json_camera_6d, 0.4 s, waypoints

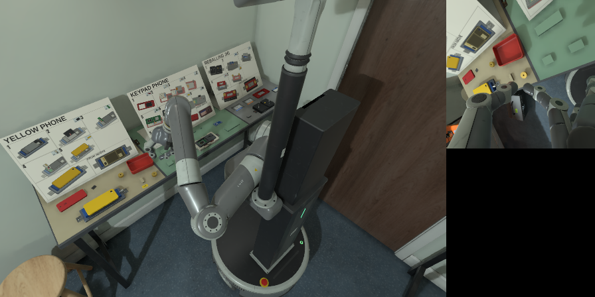R -277 30 991, -44 61 66, 89 18 42, 9, tips 0 -18 176, 30 125 157, 0 15 178, -30 123 159. Base. Camera 859, 0 -70 -72
{"arm": {"position": [-0.277, 0.030, 0.991], "rotation": [-0.142, -0.773, 0.618, 0.888, 0.176, 0.425], "gripper": 0.009, "thumb": [0.000, -0.018, 0.176], "index": [0.030, 0.125, 0.157], "middle": [0.000, 0.015, 0.178], "ring": [-0.030, 0.123, 0.159]}, "base": [0.000, 0.000, 0.000]}

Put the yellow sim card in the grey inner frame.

{"arm": {"position": [-0.336, 0.102, 0.975], "rotation": [-0.493, -0.650, 0.578, 0.863, -0.282, 0.419], "gripper": 0.010, "thumb": [0.000, -0.018, 0.176], "index": [0.030, 0.124, 0.157], "middle": [0.000, 0.016, 0.178], "ring": [-0.030, 0.125, 0.157]}, "base": [0.000, 0.000, 0.000]}
